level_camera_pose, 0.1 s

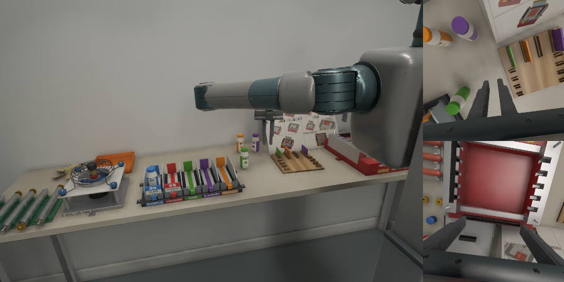R 738 432 1275, 0 100 0, -98 0 -18, 128. L 246 483 1134, 0 100 -1, 100 0 -10, 20. Base. Camera 601, -2 38 93, 100 6 0
R685608569500600500402500482128 L561621534500600499600500490020 B500500500

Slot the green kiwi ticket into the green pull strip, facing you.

L575626542500600500600500507020
